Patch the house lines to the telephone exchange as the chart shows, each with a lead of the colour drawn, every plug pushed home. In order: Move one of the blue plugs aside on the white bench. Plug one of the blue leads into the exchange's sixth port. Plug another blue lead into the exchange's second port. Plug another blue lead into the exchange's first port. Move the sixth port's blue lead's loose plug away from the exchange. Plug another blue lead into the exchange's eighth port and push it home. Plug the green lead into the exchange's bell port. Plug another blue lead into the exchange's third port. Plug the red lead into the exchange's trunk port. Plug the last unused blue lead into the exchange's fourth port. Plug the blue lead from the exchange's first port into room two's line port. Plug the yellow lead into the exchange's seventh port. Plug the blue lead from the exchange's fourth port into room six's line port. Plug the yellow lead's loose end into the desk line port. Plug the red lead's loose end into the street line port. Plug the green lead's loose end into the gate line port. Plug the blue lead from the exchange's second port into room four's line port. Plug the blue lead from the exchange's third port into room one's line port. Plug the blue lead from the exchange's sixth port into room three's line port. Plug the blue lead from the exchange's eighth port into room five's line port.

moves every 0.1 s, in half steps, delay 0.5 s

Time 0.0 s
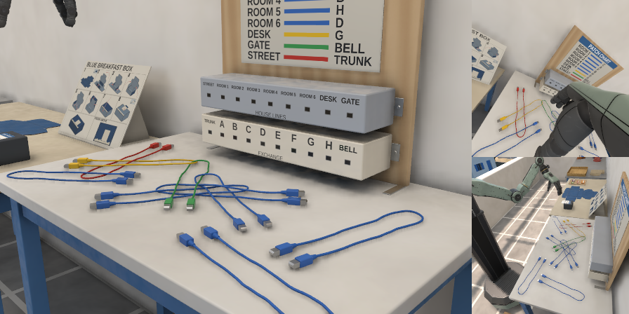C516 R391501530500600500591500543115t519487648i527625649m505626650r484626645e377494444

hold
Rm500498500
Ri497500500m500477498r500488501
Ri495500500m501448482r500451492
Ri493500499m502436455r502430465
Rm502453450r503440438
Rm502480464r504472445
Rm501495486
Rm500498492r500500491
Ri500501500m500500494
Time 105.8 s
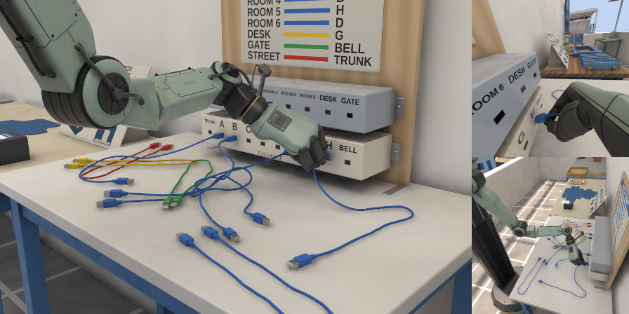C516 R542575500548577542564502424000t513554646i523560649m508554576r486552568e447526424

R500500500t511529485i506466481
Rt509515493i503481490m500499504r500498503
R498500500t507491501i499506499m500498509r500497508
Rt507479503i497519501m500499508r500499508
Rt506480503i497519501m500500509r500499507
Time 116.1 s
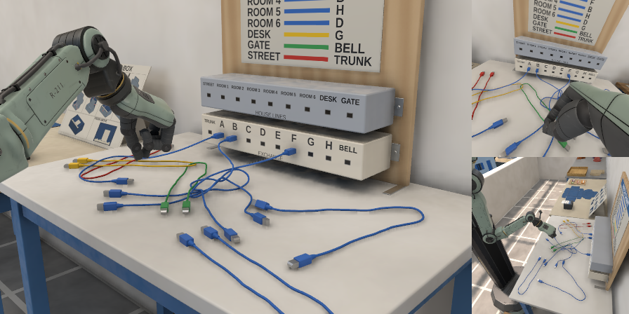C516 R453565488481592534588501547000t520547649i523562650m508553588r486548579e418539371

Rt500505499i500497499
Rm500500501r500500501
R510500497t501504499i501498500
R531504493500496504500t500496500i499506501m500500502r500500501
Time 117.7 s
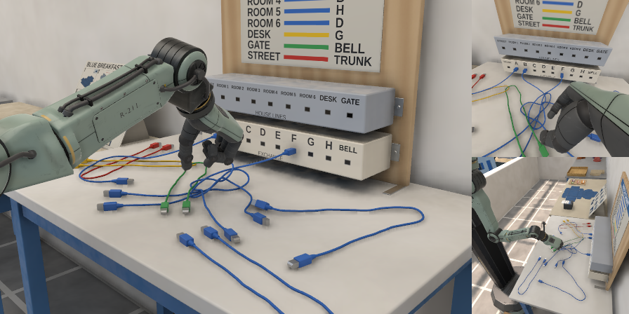C516 R486570481464586536581509559016t519531648i520580650m508553590r486548580e423540383

R568530469510500501500
R538534482506500499500
R517532494
hold
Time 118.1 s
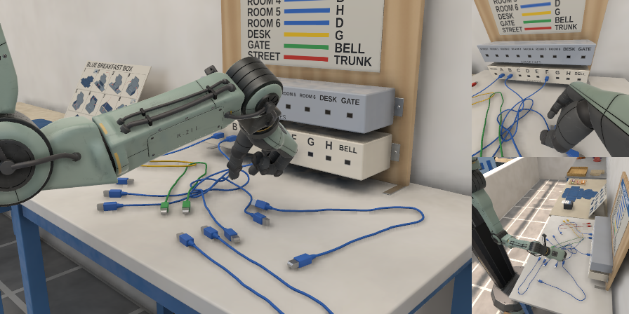C516 R506573475459580543577506563015t519532648i520580650m508553590r486548580e432539387

R500504500
hold
hold
R491506509i500499500
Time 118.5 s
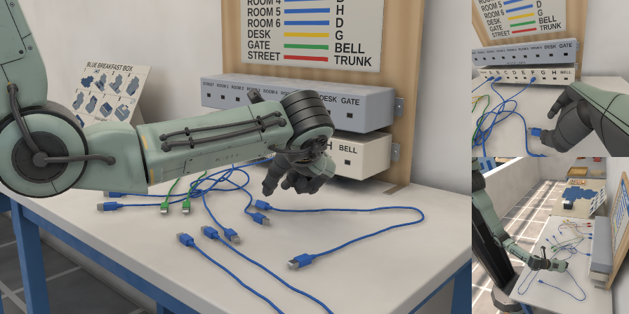C516 R519580469457576548576502565015t519532648i520580650m508553590r486549580e443537389

R480512520t501504499i501495499m500500498r500500499
R475518526500498502500t500501500i500499500m499500500r500500501
R477522524i500501500r500500501
R484524518m500500501
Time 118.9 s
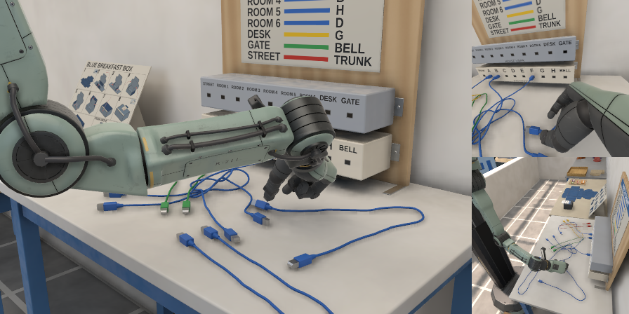C516 R519581469458577548576501565015t519532648i520580650m508553590r486549580e442537389

R489524511
R493522505r500500499
R496520502
R498514500
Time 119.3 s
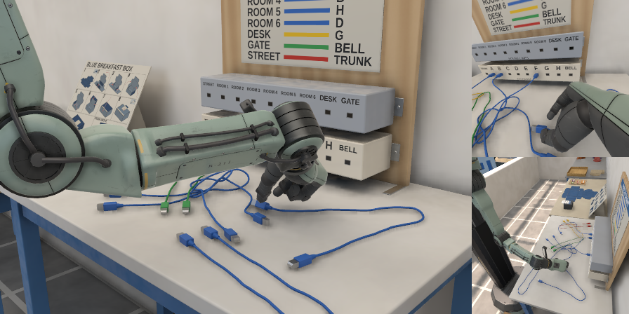C516 R515584474456576547575502566012t520534648i521578650m508553589r486548580e441537390

hold
Ri499501500
Ri499500500
Rt500506499i500494499m500500498r500500499
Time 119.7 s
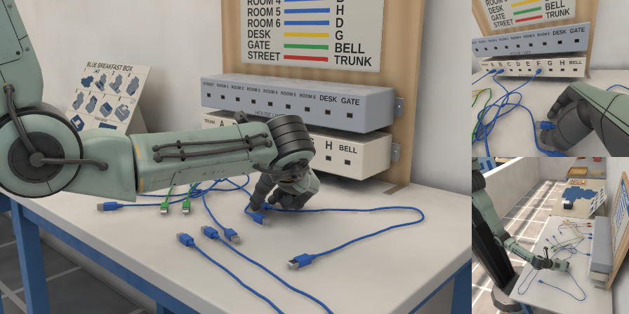C516 R513589476456576548575502566014t520533648i521579650m508553590r486549580e440537390

Rt500511497i501489497m500499496r500500496
Rt500515496i501486496
Ri501489497m500500496r500500496
Rm500500496r500500497
Rt499508498m500500496r500500497
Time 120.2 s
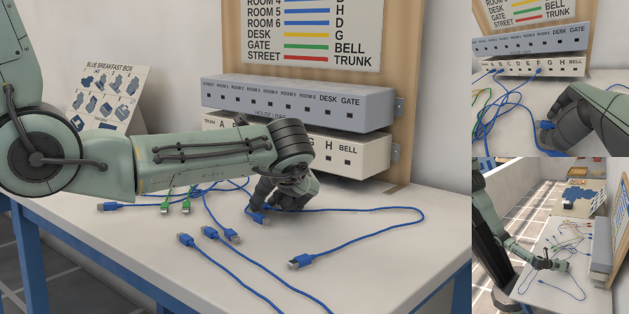C516 R513589476457576548575502566013t520534648i521579650m508553589r486549579e440537390

Rt499509498i501493498m500500496r500501497
Rm500500496r500501497
Ri501492498m500500496r500501497
R500496502t499510498m500500497r500501497
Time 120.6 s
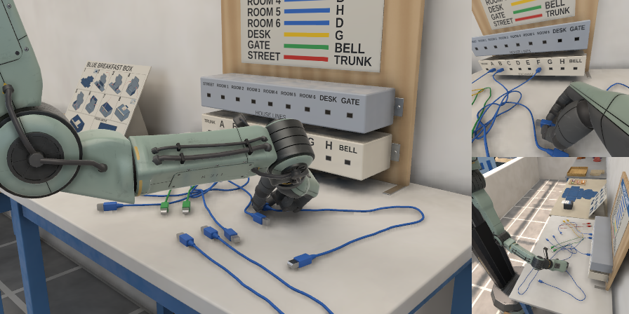C516 R513590476456576548576502566000t522541646i522570648m508552584r486549574e440538390

R500476500
R500454500500502502500t500509498m500501498r500501498
R504442502500504504500t501507498i501493498r500502498
R507440509499506508500t501508498i501492498m500502499
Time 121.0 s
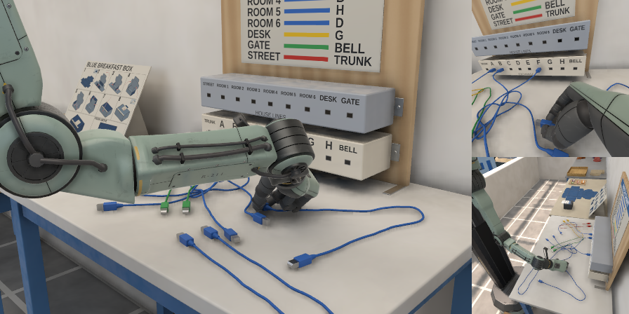C516 R513589476456576548576502566000t522542647i522570648m508552580r486550571e440538390

R516442518496510516500t502510497i502490497
R527440529495518526500t502511497
R540432540498528538500t502512496i502489496
R545426547499536546500
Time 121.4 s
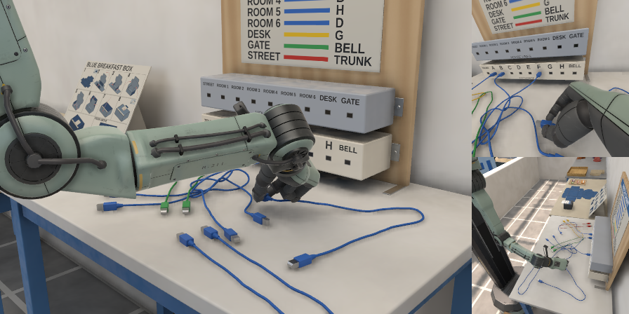C516 R513581476456576548577503564000t520542648i522570649m508553576r486551568e439538390

R548428545501540552500
R548434543504542555500
R541450534504544555500
R534468524500546556500
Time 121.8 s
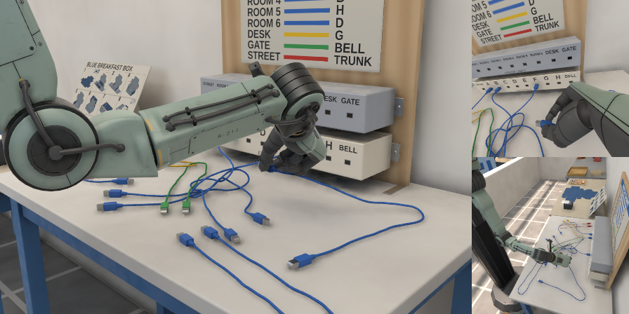C516 R517569481451570552582517555000t521542648i522570649m508554576r486552567e444536393

R529484515500548556500
R521496508500548556500
R512514497498548556500
R507530487498548554500
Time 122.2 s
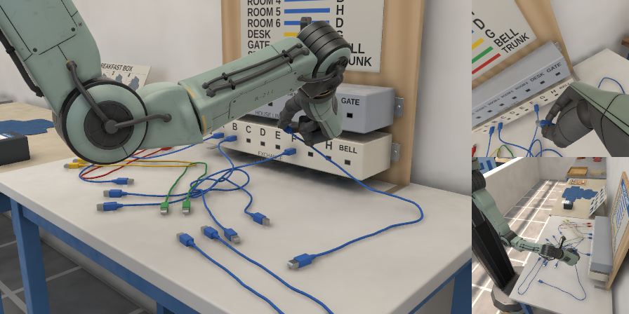C516 R527553492445548569581550530000t521543648i522569649m508554576r486552567e457531400

R498550478498548554500
R493562473497546552500
R500564484498538540500
R512564499499526528500
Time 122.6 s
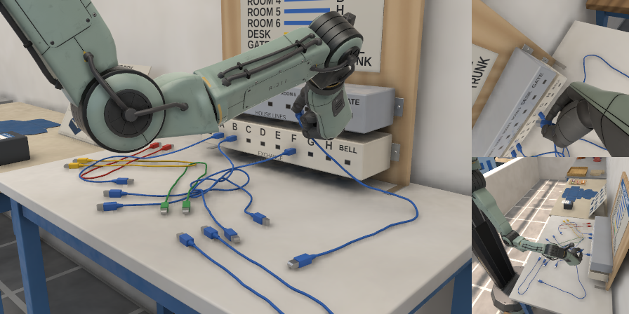C516 R533549495458526587558582503000t521542648i522569649m508554576r486552567e462528403

R523558514500514516500t500510497i501491497
R532552525t500512497i501489497
R529542527
R524532523t501512496
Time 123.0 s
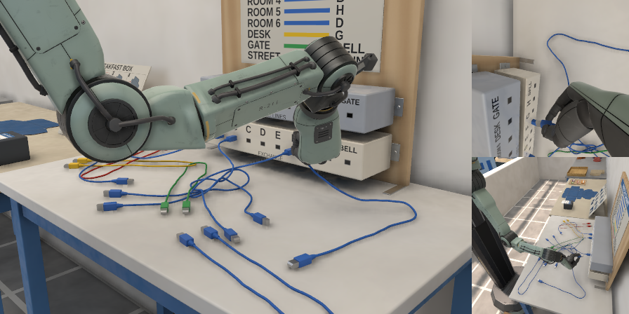C516 R534561491482517597519597487000t521543648i522569649m508554576r486552567e458531400

R513516511t501513496i502487496
hold
Rt502511497i502489497
R498500500t501506498i501494498m500500499
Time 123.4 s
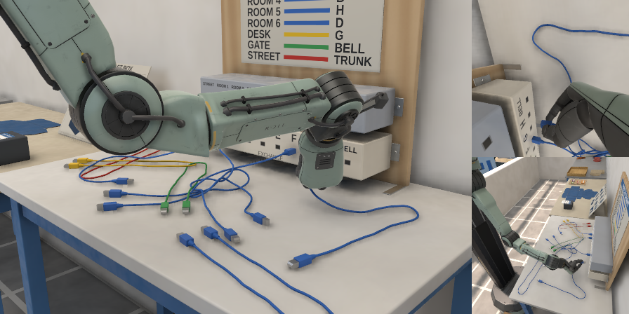C516 R540573495489514598508599487000t520543648i522570649m508554576r486552567e462529402

R500500502500502502500t501505499i500496499r500499501
R500500502497510508500m500499500
R498500502495516514500m500499501
R500500502497512510500t501507498i501494498
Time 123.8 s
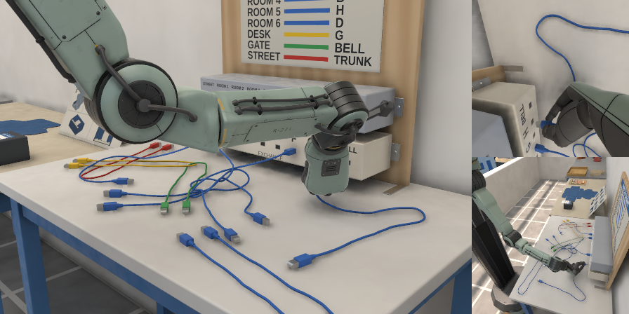C516 R542576497489515598508599486000t519543648i522569649m508554576r486552567e466526405

R504500504
R507500507
R507500507
R507500507
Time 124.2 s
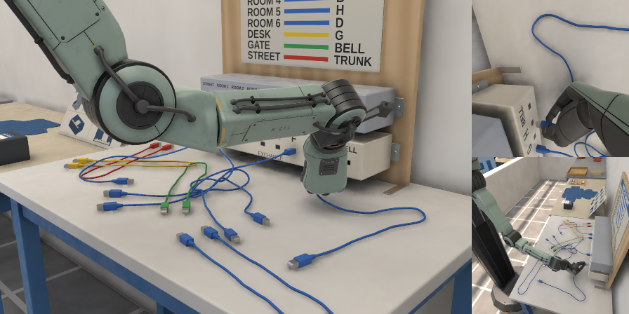C516 R542576498494516599504599484001t519542648i521570650m508554576r486551568e465526405

R507500507
R508498505
R507498507500500500500t502507498i501493498
R505500507t502509498i501491498
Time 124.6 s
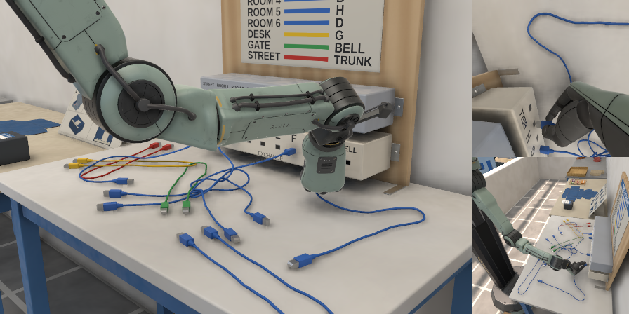C516 R543576499497517599500599483000t519542648i522570650m508553576r486551568e465526406

Rt503510497i502489497
Rt503512497i502488496
Rt503513496i502486495
Rt503514496i502485495
